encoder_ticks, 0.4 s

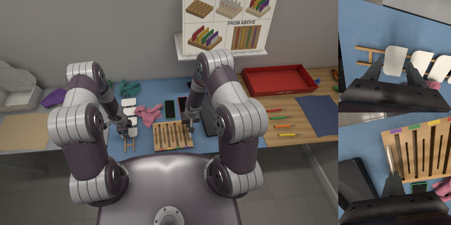R joints -10 37 36 103 1 4 5, 369 -132 885, 0 0 -100, -7 100 0, 3. L joints 7 43 40 97 -98 0 6, 366 230 844, 0 0 -100, 100 9 0, 64. Torso joints 814. Base. Head -3 60. Camera 9 -3 1672, 49 -3 -87, -5 -100 0
1931,2471,2458,3218,2063,2089,2106,3,2133,2536,2503,3148,930,2050,2116,64,814,0,0,2048,2015,2733

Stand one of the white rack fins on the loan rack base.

1932,2476,2456,3212,2063,2092,2106,0,2133,2537,2503,3149,931,2050,2117,64,814,0,0,2048,2014,2731
